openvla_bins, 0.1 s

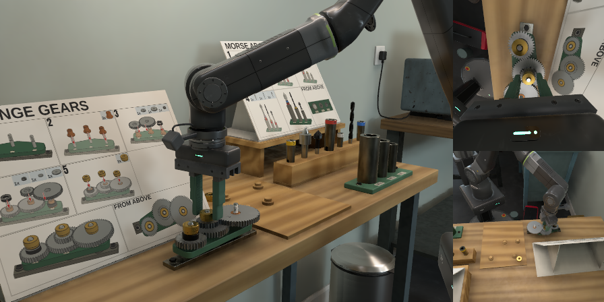R -34 107 847, -1 97 24, -84 -13 52, 33. Camera 365, 0 -97 -23

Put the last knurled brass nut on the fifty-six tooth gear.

128 128 128 128 86 118 77
